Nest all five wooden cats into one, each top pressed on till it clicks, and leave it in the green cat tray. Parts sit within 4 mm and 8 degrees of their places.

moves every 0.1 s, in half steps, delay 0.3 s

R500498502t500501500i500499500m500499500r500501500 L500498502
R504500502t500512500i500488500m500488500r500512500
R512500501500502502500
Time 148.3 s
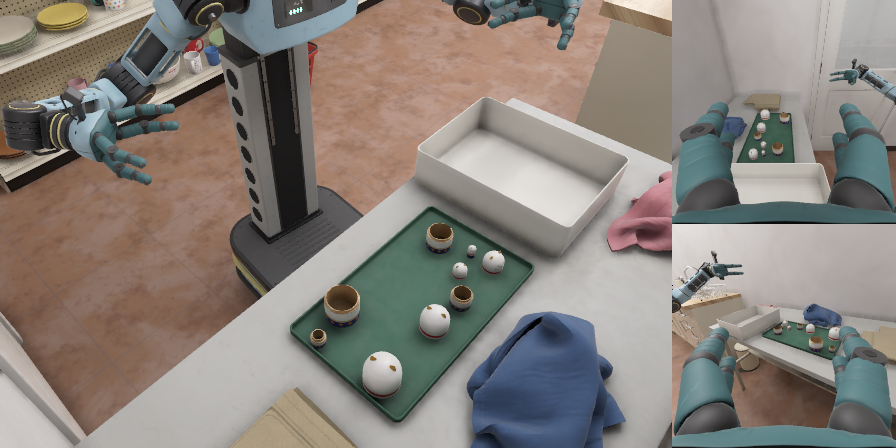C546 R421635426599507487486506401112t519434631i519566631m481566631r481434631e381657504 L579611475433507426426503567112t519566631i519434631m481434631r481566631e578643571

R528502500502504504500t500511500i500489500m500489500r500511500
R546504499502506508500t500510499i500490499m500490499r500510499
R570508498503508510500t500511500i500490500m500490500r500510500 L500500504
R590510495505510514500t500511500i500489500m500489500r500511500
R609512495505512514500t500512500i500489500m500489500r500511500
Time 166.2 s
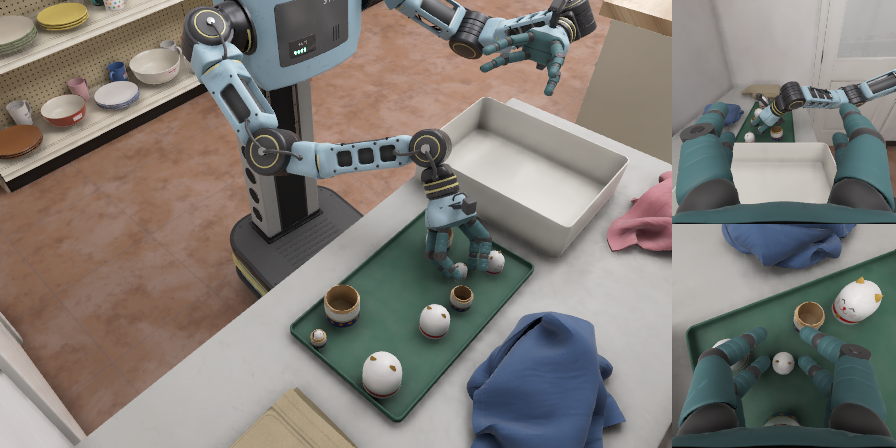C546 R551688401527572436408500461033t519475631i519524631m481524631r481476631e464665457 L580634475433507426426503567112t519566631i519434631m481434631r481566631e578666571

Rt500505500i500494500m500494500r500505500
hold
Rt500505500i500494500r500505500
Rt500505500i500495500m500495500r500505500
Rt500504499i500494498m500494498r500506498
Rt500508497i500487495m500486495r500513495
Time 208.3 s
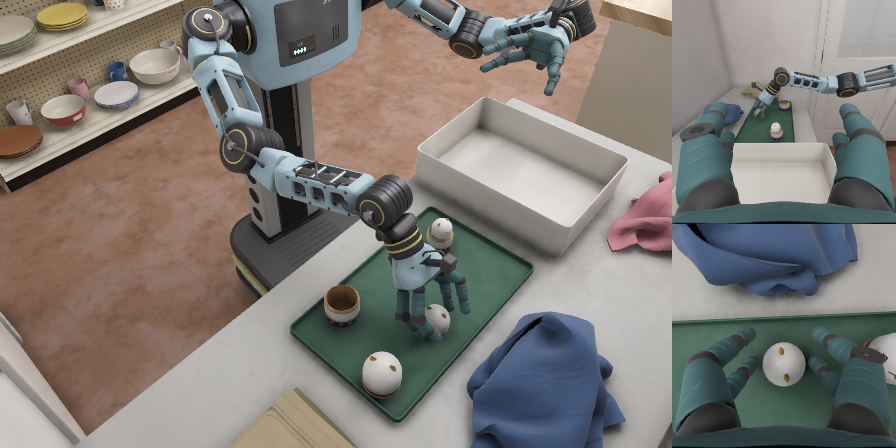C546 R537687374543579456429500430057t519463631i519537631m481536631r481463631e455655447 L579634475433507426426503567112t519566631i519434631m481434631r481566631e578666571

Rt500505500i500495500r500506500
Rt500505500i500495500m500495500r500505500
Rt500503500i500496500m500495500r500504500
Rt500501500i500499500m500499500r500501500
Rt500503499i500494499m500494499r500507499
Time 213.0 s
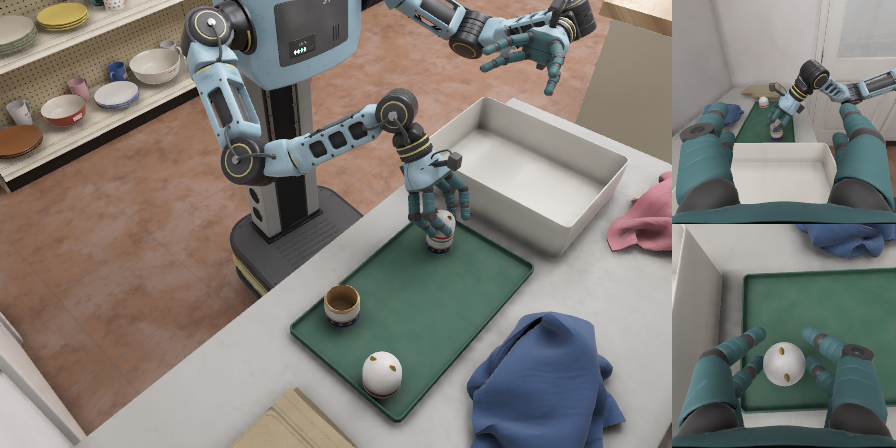C546 R545677420543579456429500430036t519474631i519526631m481529631r481471631e453667452 L579634475433507426426503567112t519566631i519434631m481434631r481566631e578666571

hold
Rm500474492r500526492
Rt500501500i500499500m500486497r500514497
R498500500t500505499i500493499m500489498r500511498
R498502500t500510497i500485496m500484496r500516496
R498506500t500514495i500479493m500476493r500524493
R498508500t500497501i500504501m500494500r500505500
R498510500i500510503r500506500
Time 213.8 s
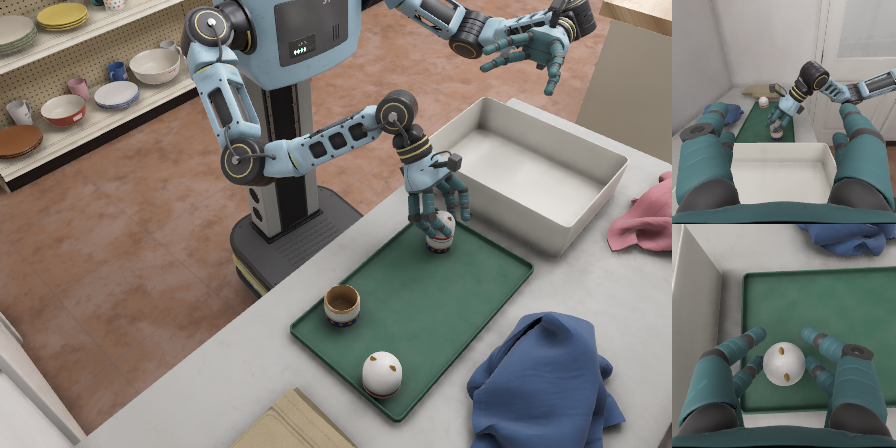C546 R545678420543579456429500430034t519475631i519525631m481529631r481471631e452668452 L579634475433507426426503567112t519566631i519434631m481434631r481566631e578666571

R498512500t500491503m500493499r500507499
R498510500m500491499r500509499
Rm500490498r500510498
R496506502m500489498r500511498
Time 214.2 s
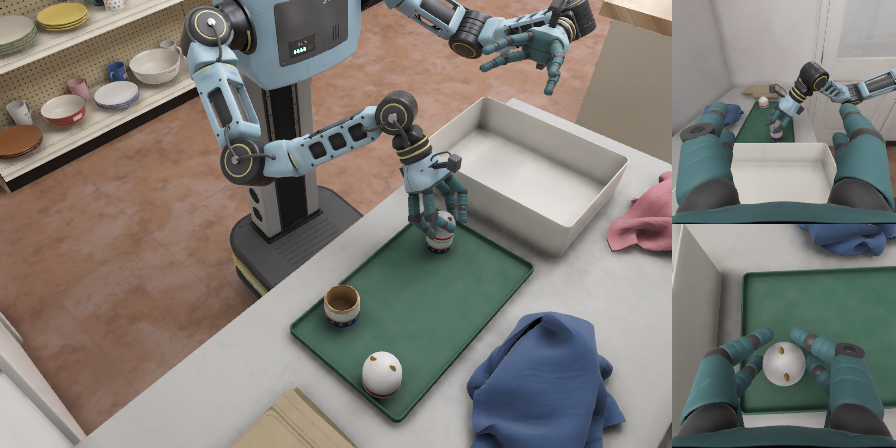C546 R545679420543579456429500430027t519477631i519520630m481530632r481470632e452668453 L579634475433507426426503567112t519566631i519434631m481434631r481566631e578666571

Rm500488498r500512498
Rm500487498r500513498
R498504500m500486497r500514497
Rm500485497r500515497
Rm500484497r500516497
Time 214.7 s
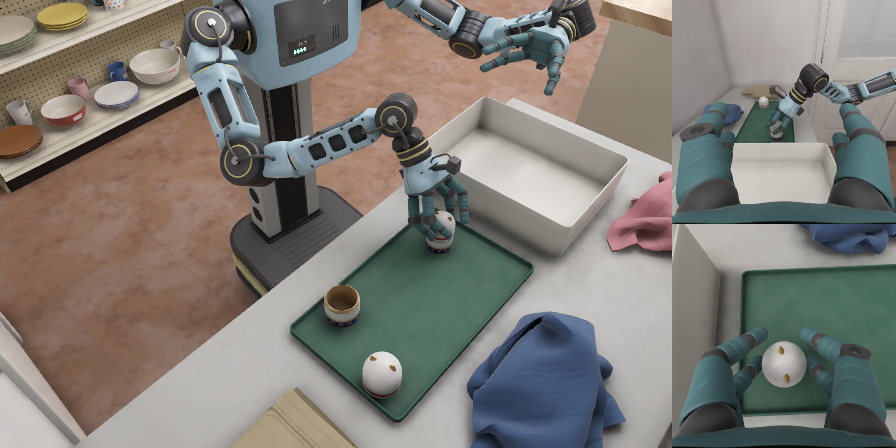C546 R545679420543579456429500430032t519476631i519524631m481529632r481471632e452668453 L579634475433507426426503567112t519566631i519434631m481434631r481566631e578666571

Rt500503499i500496499m500491498r500509498
Rt500509497i500487496m500485496r500516496
Rt500515495i500478492m500475492r500525492
Rt500515494i500476490m500470489r500530489
Rt500508497i500486494m500473491r500527491
Rt500489505i500516506m500492500r500508500
Rt500487505m500491499r500509499
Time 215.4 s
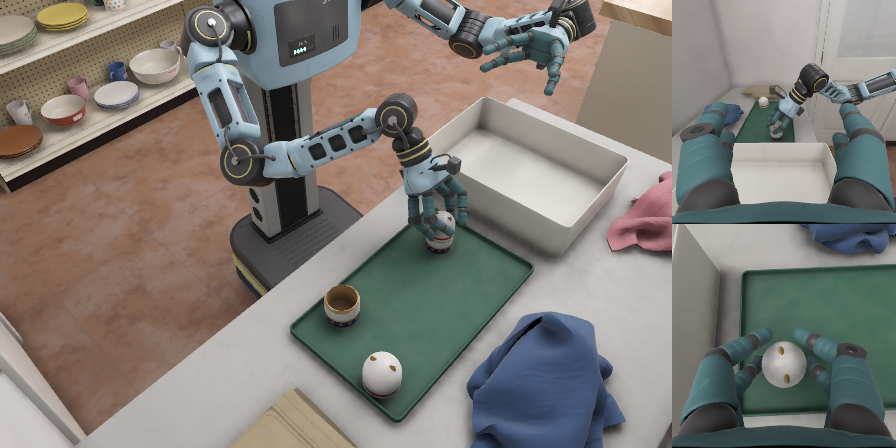C546 R545679420543579456429500430007t519487628i519510627m481529631r481471632e452668453 L579634475433507426426503567112t519566631i519434631m481434631r481566631e578666571

R498508500m500489499r500510499
R498510500m500487498r500512498
R498512500m500486498r500514498
Rm500485497r500515497
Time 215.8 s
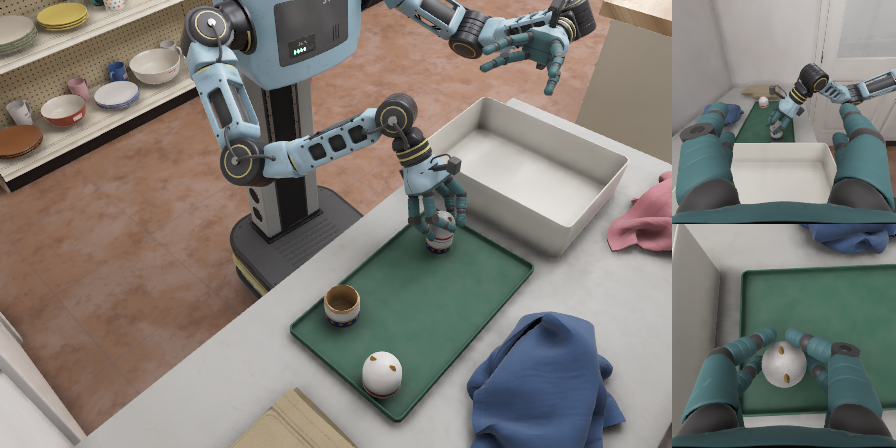C546 R545679420543579456429500430015t519482630i519514629m481530632r481470632e452668453 L579634475433507426426503567112t519566631i519434631m481434631r481566631e578666571

Rm500484497r500516497
Rm500482497r500518497
Rm500481496r500519496
Rm500480496r500520496
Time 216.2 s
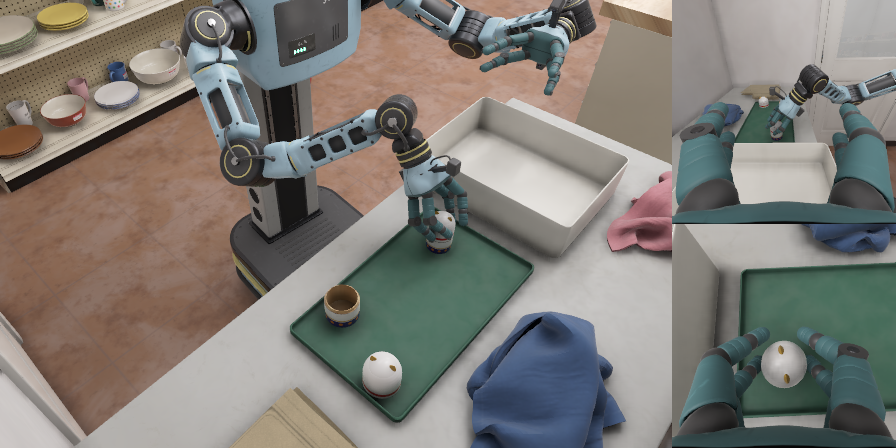C546 R545680420543579456429500430028t519478631i519522631m481529632r481471632e452669453 L579634475433507426426503567112t519566631i519434631m481434631r481566631e578666571

Rm500479495r500521495
R496504500t500492500i500508500m500485496r500515496
R494498498500502500500
R490490495500506500500e496492494
R479476487500508500500t500498500m500486495r500515495
R463464476500510498500
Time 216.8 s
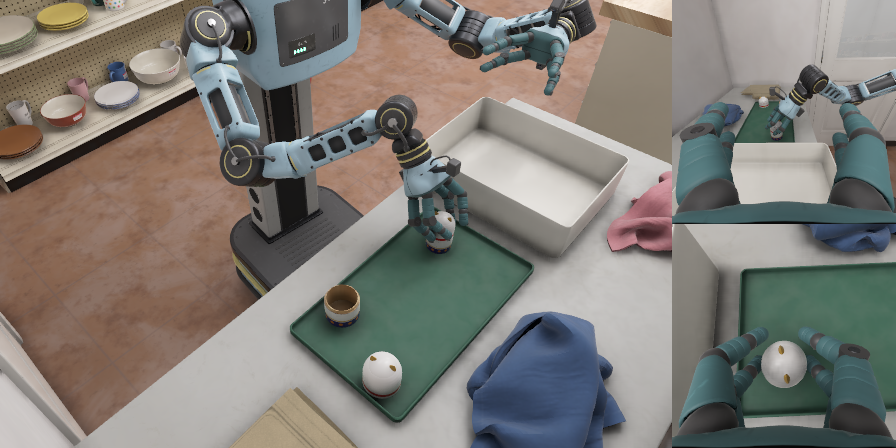C546 R545680420543579456429500430038t519472631i519527631m481529632r481470632e452669453 L579634475433507426426503567112t519566631i519434631m481434631r481566631e578666571

R444454461500512498500
R429450448500512500500m500486496
R414450437500512500500r500514496
R406452430500512500500
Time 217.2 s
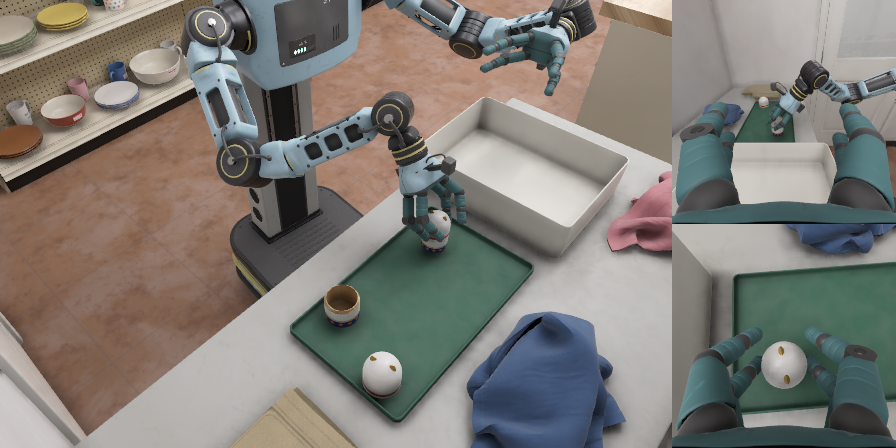C546 R540676416541579454425501434043t519470631i519530631m481529631r481471631e449667451 L580634475433507426426503567112t519566631i519434631m481434631r481566631e578666571

R400458426498514500500e439482474
R398464426498514502500
R398470426500512500500
R400476426500512500500r500513497
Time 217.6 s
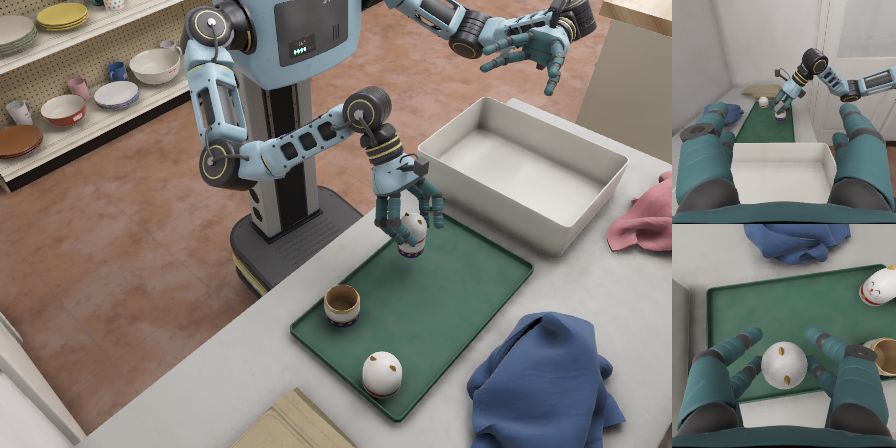C546 R527669406539579452421501438043t519470631i519530631m481530631r481471631e443665448 L579634475433507426426503567112t519566631i519434631m481434631r481566631e578666571

R406486432500512500500
R418494439500512502500
R431504450500512502500
R446512461500510500500
